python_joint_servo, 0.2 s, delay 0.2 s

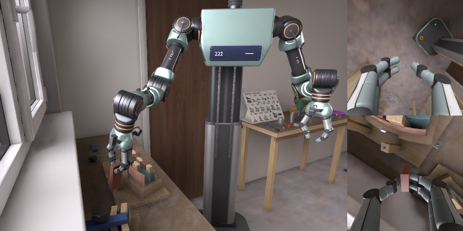R joints 26 19 67 -1 -101 -70, 512 -452 973, -15 -28 -95, 47 82 -31, 12, tips 0 -14 144, 12 15 146, -12 15 147. L joints -19 27 131 27 -108 60, 305 298 1018, 0 0 -100, -75 -66 1, 23, tips 0 21 145, 12 -19 146, -12 -19 146. Torso joints 911. Base. Camera 1169 -206 1320, -97 -7 -25, -7 100 -1
right.servo_j([0.456, 0.323, 1.174, -0.012, -1.755, -1.214])
right.gripper.move(0.012)
right.move_thumb(0.000, -0.014, 0.144)
right.move_index(0.012, 0.015, 0.146)
right.move_middle(-0.012, 0.015, 0.147)
left.servo_j([-0.327, 0.468, 2.284, 0.471, -1.886, 1.040])
left.gripper.move(0.023)
left.move_thumb(0.000, 0.021, 0.145)
left.move_index(0.012, -0.019, 0.146)
left.move_middle(-0.012, -0.019, 0.146)
torso.move(0.911)
base.move(0.000, 0.000, 0.000)

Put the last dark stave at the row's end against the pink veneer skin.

right.servo_j([0.399, 0.398, 1.320, 0.232, -1.941, -0.542])
right.gripper.move(0.000)
right.move_thumb(0.000, -0.001, 0.139)
right.move_index(0.012, 0.001, 0.141)
right.move_middle(-0.012, 0.000, 0.141)
left.gripper.move(0.024)
left.move_thumb(0.000, 0.022, 0.145)
